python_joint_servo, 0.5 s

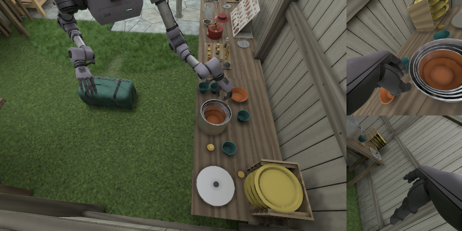R joints -55 14 138 -24 -18 16, 285 -303 1094, 52 -19 -83, 84 26 47, 96, tips 15 -12 123, 26 105 124, 5 106 125, -16 106 122, -40 102 103. L joints 23 12 75 -10 -67 35, 594 424 1004, 0 0 -100, -81 -58 0, 26, tips 15 -27 124, 22 -67 125, 5 -67 125, -11 -40 66, -27 -37 59. Torso joints 642. Base. Camera 1066 -109 1867, -47 19 -86, 41 91 -2
right.servo_j([-0.958, 0.252, 2.414, -0.421, -0.316, 0.285])
right.gripper.move(0.096)
right.move_thumb(0.015, -0.012, 0.123)
right.move_index(0.026, 0.105, 0.124)
right.move_middle(0.005, 0.106, 0.125)
right.move_ring(-0.016, 0.106, 0.122)
right.move_little(-0.040, 0.102, 0.103)
left.servo_j([0.397, 0.207, 1.304, -0.169, -1.167, 0.618])
left.gripper.move(0.026)
left.move_thumb(0.015, -0.027, 0.124)
left.move_index(0.022, -0.067, 0.125)
left.move_middle(0.005, -0.067, 0.125)
left.move_ring(-0.011, -0.040, 0.066)
left.move_little(-0.027, -0.037, 0.059)
torso.move(0.642)
base.move(0.000, 0.000, 0.000)

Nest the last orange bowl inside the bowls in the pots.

right.servo_j([-0.958, 0.249, 2.413, -0.422, -0.316, 0.283])
left.servo_j([0.263, 0.389, 1.208, -0.078, -0.946, 0.756])
left.gripper.move(0.025)
left.move_index(0.023, -0.067, 0.125)
left.move_ring(-0.012, -0.041, 0.065)
